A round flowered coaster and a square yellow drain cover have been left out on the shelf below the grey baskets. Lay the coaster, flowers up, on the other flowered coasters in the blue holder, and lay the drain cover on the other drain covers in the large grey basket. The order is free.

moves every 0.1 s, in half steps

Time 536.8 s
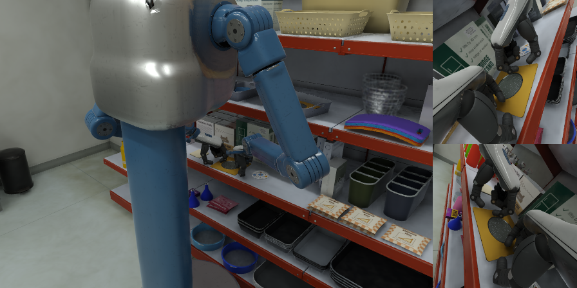C524 R525700623497599516483483597016t525540656i524592657m509562605r486557594l470556585e568623482 L496701646516599502402517490015t525459656i525407657m509439605r486443594l470444585e371620582

R486488504t507513494 Lt508488495e510504486
hold
Rt507513494 L507496491
Rt507512494 Lt508489496
hold
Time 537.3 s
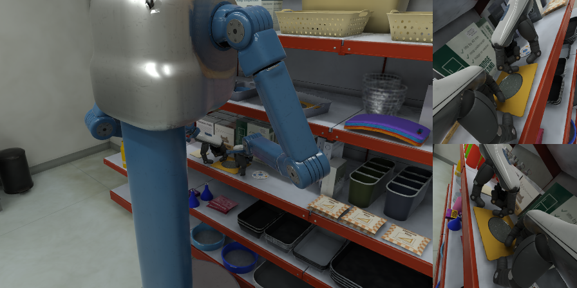C524 R525700622497599517483483597015t524541655i524592657m509562605r486557594l470556585e569622481 L496700646517599502402517490015t525459655i525407657m509439605r486443594l470444585e371620582

Rt507511495
L506498489
R484494501 L504498485t507490496
R479494497 L501496482
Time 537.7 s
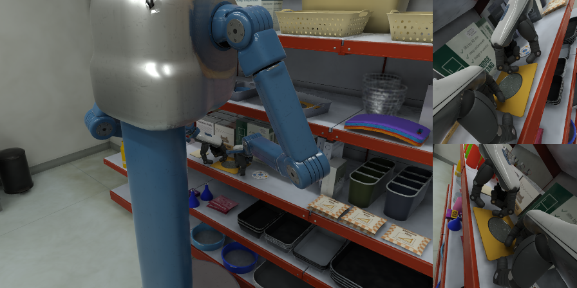C524 R525700622497599517483483597016t524541655i524592657m509562605r486557594l470556585e569622481 L496700646517599502402517490016t525460656i525407657m509439605r486443594l470444585e371620582

R475494494 L496496478
R472494490 L492496475
R469494485 L487498470
R465496481 L485496468t507489495e491488469
